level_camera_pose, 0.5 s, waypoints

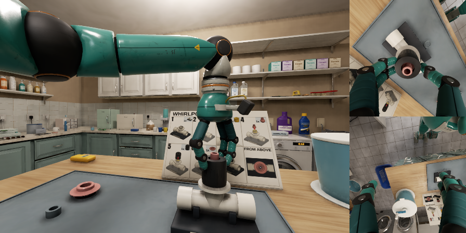R 355 -239 7, 0 100 1, -94 0 34, 126, tips 0 -75 146, 12 74 147, -12 74 147. L 88 104 335, 0 100 1, -83 0 -56, 45, tips 0 32 146, 12 -30 147, -12 -30 147. Base. Head 20 1. Camera 254, 0 2 100, 100 0 0
R589440252500600501406500534126t500500500i500500500m500500500 L522526334500600501417500444045t500500500i500500500m500500500 B500500500 E500500

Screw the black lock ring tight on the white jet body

L522526334500600500417500445030t500487497i500509498m500508499 E499500
